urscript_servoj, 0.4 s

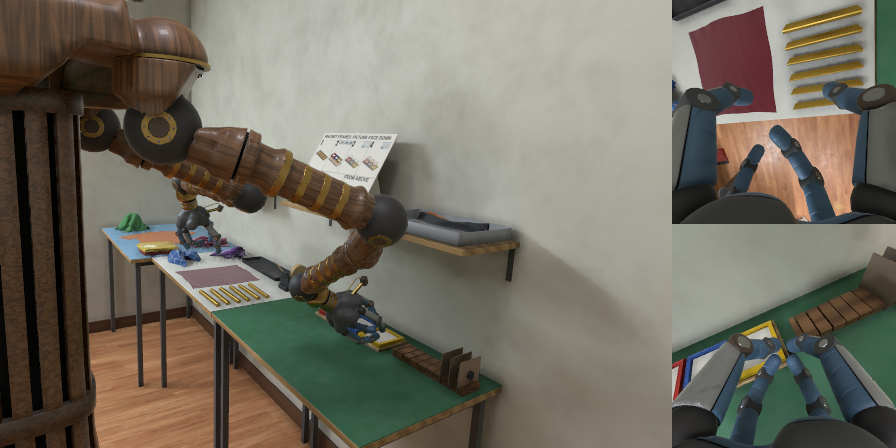R joints 28 72 -130 99 6 -83 -85, 753 -150 79, 80 -26 -54, -60 -33 -73, 18, tips 0 -19 179, 19 0 179, 0 19 178, -19 0 179. L joints -16 67 98 115 -47 -86 19, 543 629 195, 30 17 -94, 49 -87 0, 123, tips 0 83 179, 70 0 179, 0 -60 179, 13 0 156. Torso joints 381. Base. Camera -210 -1042 627, 65 74 -17, 76 -65 5
servoj([0.4839, 1.2600, -2.2607, 1.7279, 0.1040, -1.4552, -1.4765]) # right
rq_move(231) # right
set_thumb([0.000, -0.019, 0.179]) # right
set_index([0.019, 0.000, 0.179]) # right
set_middle([0.000, 0.019, 0.178]) # right
set_ring([-0.019, 0.000, 0.179]) # right
servoj([-0.2784, 1.1745, 1.7093, 2.0024, -0.8195, -1.4999, 0.3377]) # left
rq_move(95) # left
set_thumb([0.000, 0.083, 0.179]) # left
set_index([0.070, 0.000, 0.179]) # left
set_middle([0.000, -0.060, 0.179]) # left
set_ring([0.013, 0.000, 0.156]) # left
set_torso([0.381])
set_base([0.000, 0.000, 0.0000])

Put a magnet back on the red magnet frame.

servoj([0.6268, 1.2145, -2.2785, 1.7799, -0.0704, -1.4333, -1.2646]) # right
set_thumb([0.000, -0.019, 0.178]) # right
set_index([0.019, 0.000, 0.178]) # right
set_middle([0.000, 0.018, 0.178]) # right
set_ring([-0.019, 0.000, 0.178]) # right
servoj([-0.2791, 1.1743, 1.7094, 2.0025, -0.8194, -1.4990, 0.3382]) # left
rq_move(94) # left
